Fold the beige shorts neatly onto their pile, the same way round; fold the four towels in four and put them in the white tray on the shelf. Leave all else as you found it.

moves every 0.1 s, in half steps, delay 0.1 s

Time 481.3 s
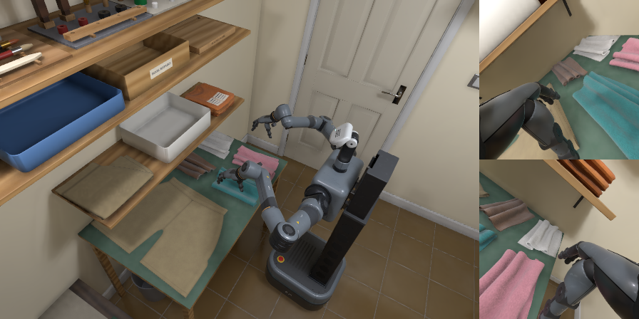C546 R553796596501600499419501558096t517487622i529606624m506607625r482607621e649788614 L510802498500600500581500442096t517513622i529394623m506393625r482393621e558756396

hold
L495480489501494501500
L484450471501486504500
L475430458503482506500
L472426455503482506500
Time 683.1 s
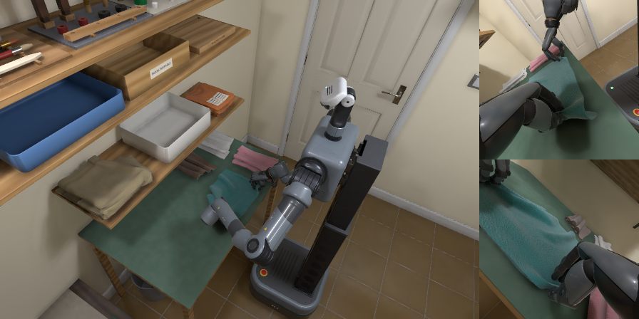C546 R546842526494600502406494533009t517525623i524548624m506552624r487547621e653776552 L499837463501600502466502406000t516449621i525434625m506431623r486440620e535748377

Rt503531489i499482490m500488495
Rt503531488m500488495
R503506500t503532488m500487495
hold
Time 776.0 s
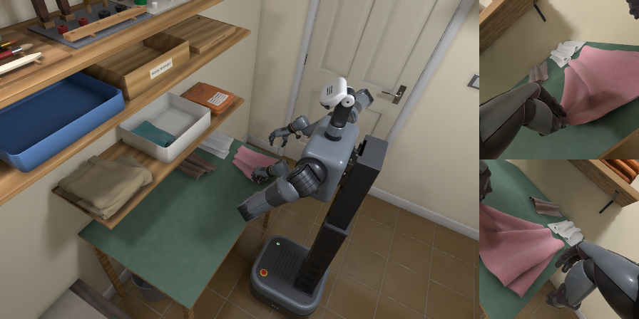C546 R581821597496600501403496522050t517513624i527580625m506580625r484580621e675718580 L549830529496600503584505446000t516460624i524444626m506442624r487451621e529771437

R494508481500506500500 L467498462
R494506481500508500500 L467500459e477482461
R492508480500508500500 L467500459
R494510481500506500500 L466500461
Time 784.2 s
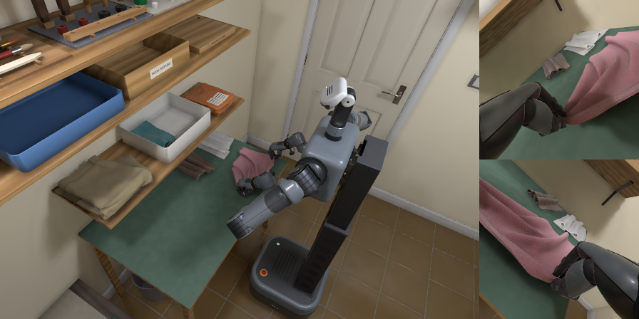C546 R575832580496600502407495537000t518536623i524552625m506554626r487548621e679744567 L528825504496600503584505446000t516460624i524444626m506442624r487451621e518757409

R468442481500502500500 L471468475e485464470
R464446479500502500500 L468464475e484458468
R461448479 L465460475501502501500e488456464
R458450476500502500500 L463460472e491452462
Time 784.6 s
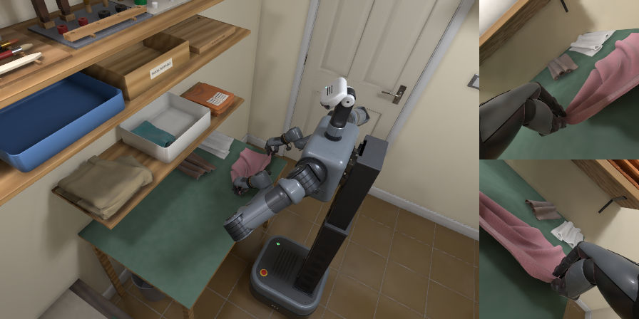C546 R568820576496600502408496538000t518536623i524552625m506554626r487548621e676740572 L521818499496600503584505446000t516460624i524444626m506442624r487451621e516750402

R457452475 L461458470500502500500
R457452472 L463456469
R456452470499502499500 L461454468
R459454467e461520520 L463454466500502500500
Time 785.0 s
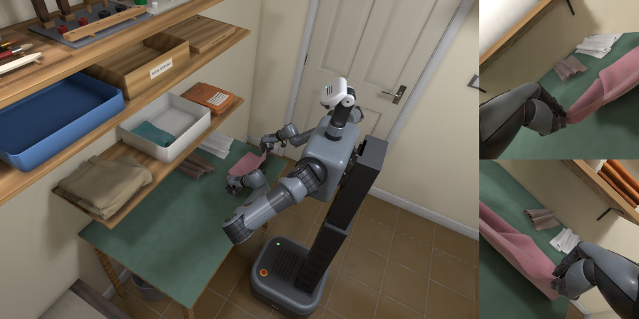C546 R558810571496600502408496539000t518536623i524552625m506554626r487548621e670742576 L513808493496600504583506445000t516460624i524444626m506442624r487451621e514739393

R460454466500502500500e461520517 L464456465
R466454463 L466456461499502501500
R470456462500502500500 L472458461m500508497
R478468471 L481470471
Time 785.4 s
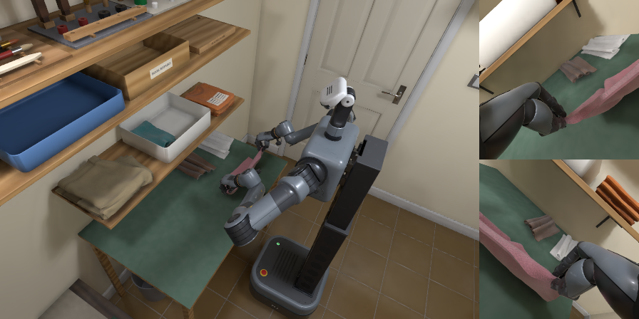C546 R550800563497600502409496540000t518536623i524552625m506554626r487548621e662746580 L506799484495600503582506444000t516460624i524444626m506442624r487451621e516726384

R486478483t504532485 L486482483
R490486490 L495488494500502497500e519510482
R492488488 L495488494e541552470
R491486487 L495488491500500500500e559586464
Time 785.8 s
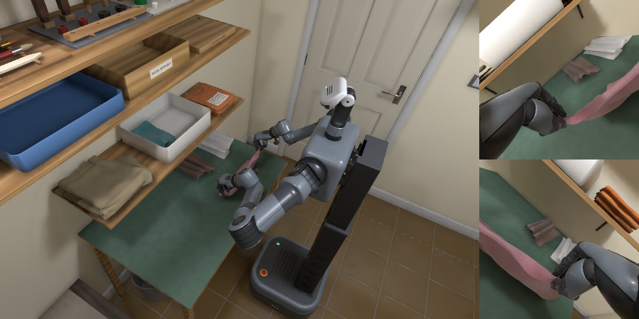C546 R547796559497600502409496541000t518536623i524552625m506554626r487548621e657750580 L503794481496600503582505443000t516460624i524444626m506442624r487451621e520721379

R492486486500502500500 L492486488t505466482i498527488e570602473
R489484485 L488482484500500503500e588614480
R486482483e481542477 L482478478e617642500
R482478478e477568455 L478474474e642662532
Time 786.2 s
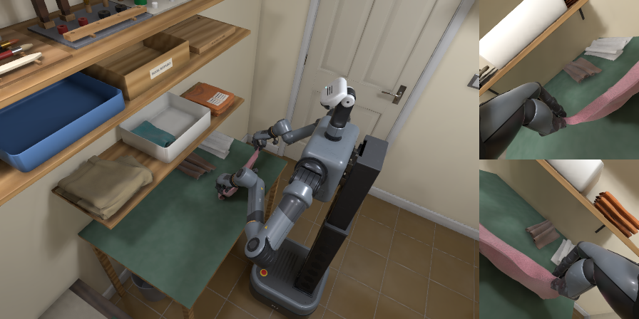C546 R545792556497600502409496541000t518536623i524552625m506554626r487548621e653752581 L501791478496600504582505443000t516460624i524444626m506442624r487451621e534741373

R484474474500502500500e469568452 L477474470500498503500e642654570
R483472473e460552466 L476472468e629632606
R478472471500502500500e451536480 L476470468499498501500e607608632
R474470469500502500500 L476468468e579578643
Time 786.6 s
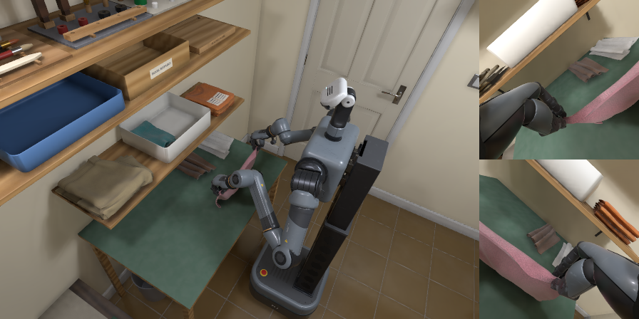C546 R541787550496600502409496542000t518536623i524552625m506554626r487548621e647765572 L496786471496600504582506443000t516460624i524444626m506442624r487451621e564772386

R471466464 L473462465e549554646
R472464458500502500500 L471460464e517534629
R481476471 L481472477e499516578
L493488493
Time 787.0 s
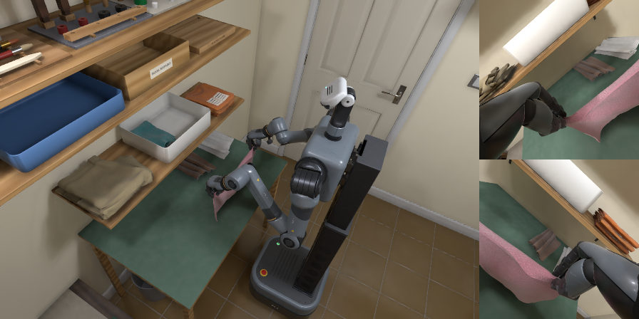C546 R535779542496600502410496543000t518536623i524552625m506554626r487548621e633770570 L491779463496600504583505444000t516460624i524444626m506442624r487451621e576785415

hold
hold
hold
hold
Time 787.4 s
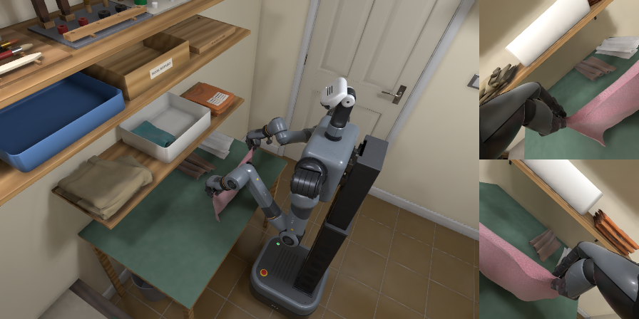C546 R535779542496600502410496544000t517536623i524552625m506554626r487548621e631770570 L491778463496600503582505444000t516460624i524444626m506442624r487451621e575785418

hold
L499498501
hold
hold
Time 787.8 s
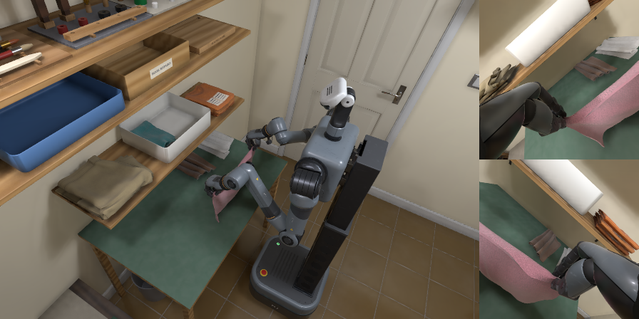C546 R535779542496600502410496543000t517536623i524552625m506554626r487548621e631770570 L491778463496600503582505444000t516460624i524444626m506442624r487451621e575785418

hold
hold
hold
L500500500
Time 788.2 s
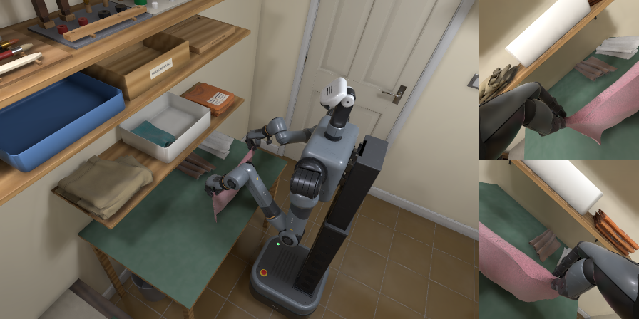C546 R535779542496600502410496543000t517536623i524552625m506554626r487548621e631770570 L491778463496600503582505444000t516460624i524444626m506442624r487451621e575785418

hold
hold
hold
hold
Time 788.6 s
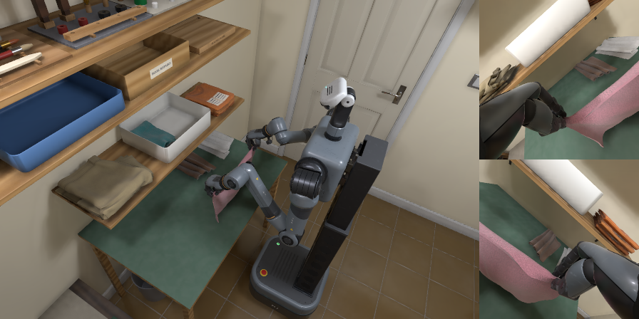C546 R535779542496600502410496543000t518536623i524552625m506554626r487548621e631770570 L491778464496600503582505444000t516460624i524444626m506442624r487451621e575785418

hold
hold
hold
hold
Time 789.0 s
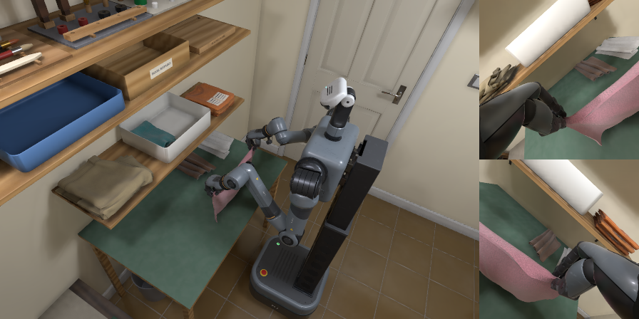C546 R535779542496600502410496543000t517536623i524552625m506554626r487548621e631770570 L491778464496600503582505444000t516460624i524444626m506442624r487451621e575785418

hold
hold
hold
hold
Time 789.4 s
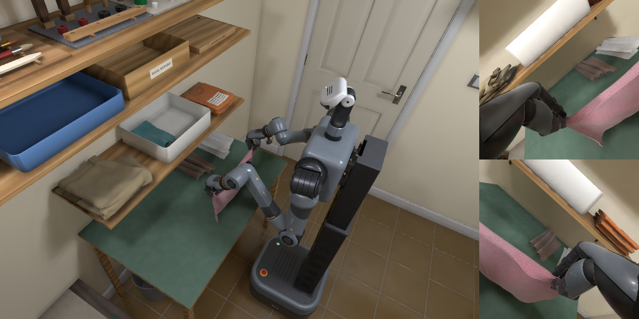C546 R535779542496600502410496543000t517536623i524552625m506554626r487548621e631770570 L491778463496600503582505444000t516460624i524444626m506442624r487451621e575785418

hold
hold
hold
hold
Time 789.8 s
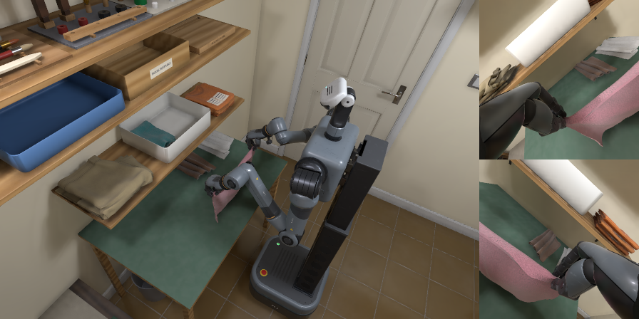C546 R535779542496600502410496543000t518536623i524552625m506554626r487548621e631770570 L491778463496600503582505444000t516460624i524444626m506442624r487451621e575785418

hold
hold
R491512508 L487518504e498498483
R480524516500500503500 L474536508500498500500e491496467
R470530520 L467540514e479494462
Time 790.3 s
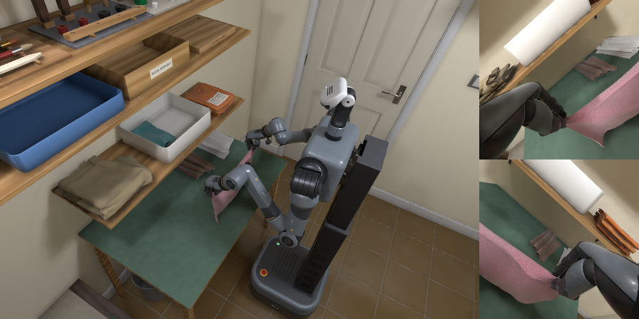C546 R534781543496600502410496543000t518536623i524552625m506554626r487548621e631770570 L489780464496600503583505444000t516460624i524444626m506442624r487451621e574785417

R462530524 L461534520e468494469
R458524525 L457524524e464494490
R457520527 L455520525e464498509
R457518527 L457518527
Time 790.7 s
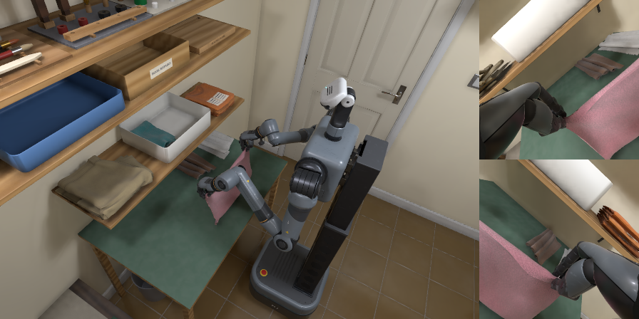C546 R525787548495600502410495543000t518536623i524552625m506554626r487548621e629770571 L480787468496600503583505444000t516460624i524444626m506442624r487451621e568784412

R455518525 L457518527
R457522524 L457520524
R458526523 L458526523
R461528523 L460528524
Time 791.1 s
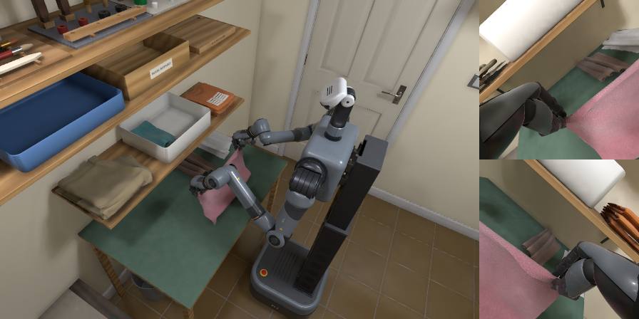C546 R516792553496600502410495543000t518536623i524552625m506554626r487548621e623770571 L471792474496600503583505444000t516460624i524444626m506442624r487451621e561784415

R464530523 L461530523
R465532521 L462532521
R464534520 L464534520
R465538519 L467538520
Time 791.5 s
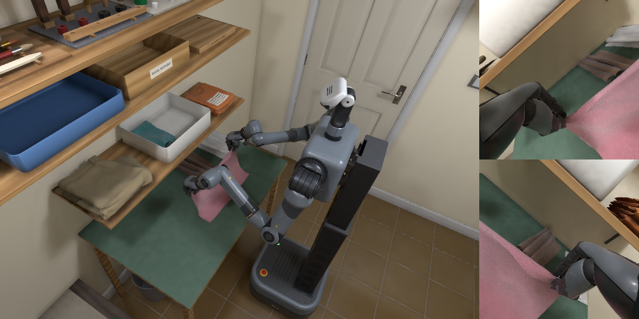C546 R508798558496600502410495544000t518536623i524552625m506554626r487548621e618770570 L463799479496600503583505444000t516460624i524444626m506442624r487451621e555783419

R468540519 L468540519
R473542517 L471542516
R475544515 L475542515
R478546512 L478546512
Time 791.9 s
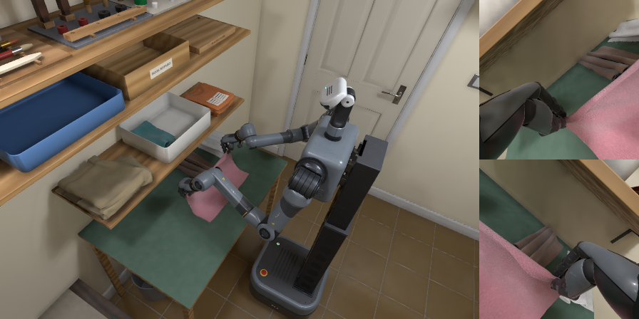C546 R501807562496600502410495544000t518536623i524552625m506554626r487548621e614770569 L456808482496600503583505444000t516460624i524444626m506442624r487451621e551782422

R483546511 L483544511
R491530505 L491530505
R497508500500498500500
L501500499
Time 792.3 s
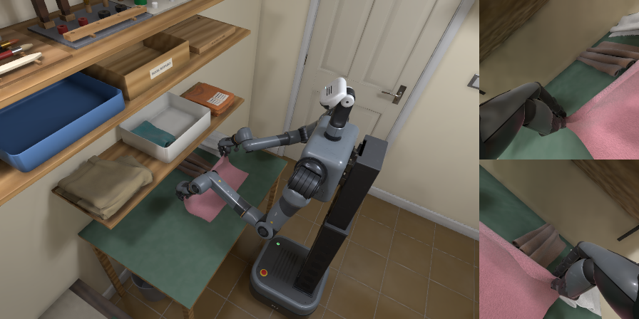C546 R498815564495600502410495543000t518536623i524552625m506554626r487548621e612771567 L453815484496600503583505444000t516460624i524444626m506442624r487451621e550782424

hold
R501500501
hold
hold
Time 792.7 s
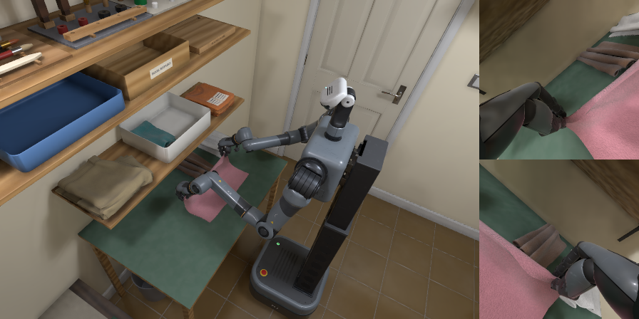C546 R498815564496600502410495543000t518536623i524552625m506554626r487548621e612771567 L453815484496600503583505444000t516460624i524444626m506442624r487451621e550782424

L500500497
hold
hold
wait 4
R517502492 L516502496500498500500
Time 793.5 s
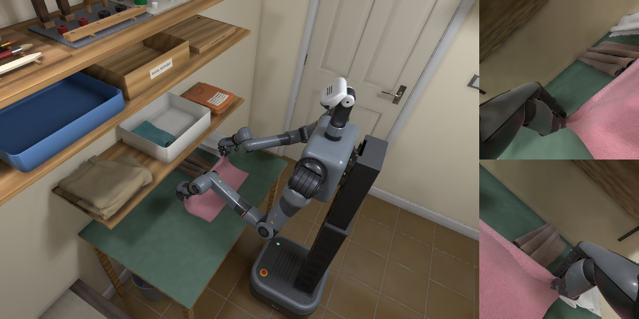C546 R498815564496600502410495543000t518536623i524552625m506554626r487548621e612771567 L453815484496600503583505444000t516460624i524444626m506442624r487451621e550782424

R534506487501500501500e532504502 L530506491499496501500
R543510484e538504503 L539508489
R542512486 L539508486500498500500e528506474
R539516486 L539514486e523502460
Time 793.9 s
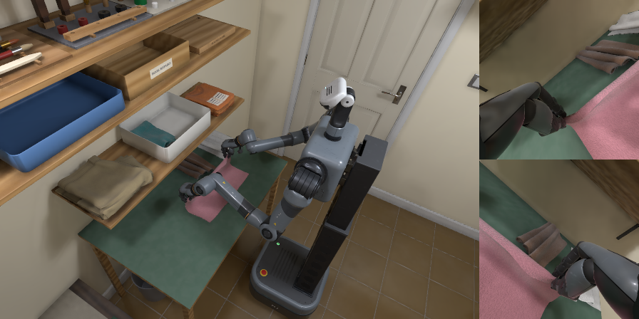C546 R504816562495600503410494543000t518536623i524552625m506554626r487548621e617772568 L458816482495600503584506446000t516460624i524444626m506442624r487451621e555783422

R537518484 L536518486e525500465
R537520484 L536520486e533502477
R537520487 L539520486
R537522487 L537520487
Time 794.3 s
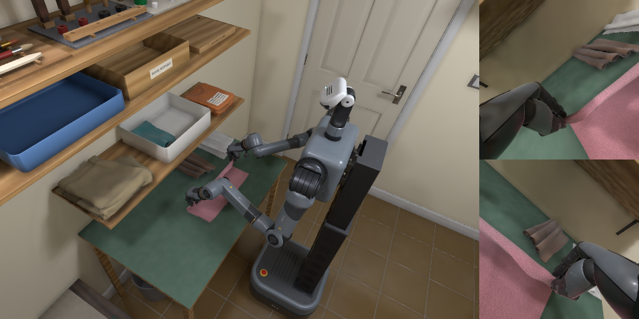C546 R512820558495600503410494543000t518536623i524552625m506554626r487548621e625773567 L466820479495600503584505446000t516460624i524444626m506442624r487451621e561784415

R536522486 L534522487
R532526484 L532528484
R530528485 L532530484
R529530487 L530530485
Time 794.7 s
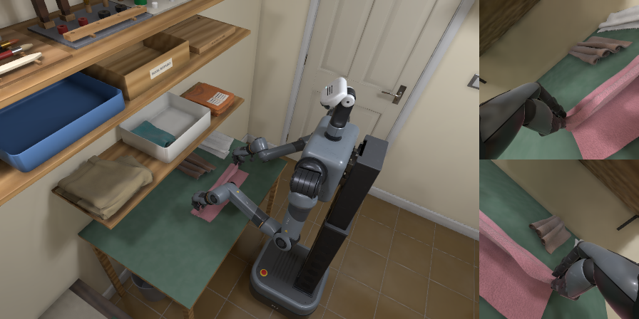C546 R520825555495600502410494543000t518536623i524552625m506554626r487548621e632774565 L474825476495600503584506446000t516460624i524444626m506442624r487451621e569784412

R527532488 L526530487
R524536488 L524534488
R520534489 L520534489
R513522493 L511522495
